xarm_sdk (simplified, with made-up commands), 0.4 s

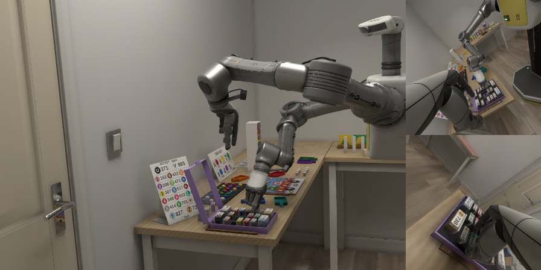R 533 119 37, 20 1 -98, 3 100 2, 18, tips 15 27 134, 16 73 135, 7 49 68, -11 46 61. L 523 391 348, 1 0 -100, -8 100 0, 29, tips 14 -20 134, 17 -82 136, 7 -47 80, -11 -43 71. Base. Camera 57 1757 609, 37 -91 -16, -93 -37 -6
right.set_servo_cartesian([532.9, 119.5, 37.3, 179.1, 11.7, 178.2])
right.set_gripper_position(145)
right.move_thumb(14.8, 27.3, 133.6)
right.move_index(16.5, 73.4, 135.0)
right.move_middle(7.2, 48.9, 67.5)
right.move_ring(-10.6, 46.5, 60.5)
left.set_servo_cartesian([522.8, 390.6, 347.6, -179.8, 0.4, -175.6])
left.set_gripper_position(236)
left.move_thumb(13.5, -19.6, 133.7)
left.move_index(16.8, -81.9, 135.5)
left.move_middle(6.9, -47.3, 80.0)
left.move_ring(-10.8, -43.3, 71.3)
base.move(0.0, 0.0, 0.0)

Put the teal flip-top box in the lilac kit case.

right.set_servo_cartesian([533.0, 120.2, 38.3, 179.1, 11.8, 178.2])
right.set_gripper_position(155)
right.move_thumb(14.8, 26.4, 133.6)
right.move_index(16.5, 74.5, 135.0)
right.move_middle(7.3, 48.5, 67.8)
right.move_ring(-10.6, 45.8, 60.8)
left.set_servo_cartesian([522.8, 390.8, 347.4, -179.8, 0.4, -175.6])
left.set_gripper_position(152)
left.move_thumb(14.4, -26.7, 133.9)
left.move_index(16.4, -74.2, 135.0)
left.move_middle(6.9, -47.3, 80.1)
left.move_ring(-10.7, -43.2, 71.7)
base.move(0.1, -0.1, 0.0)
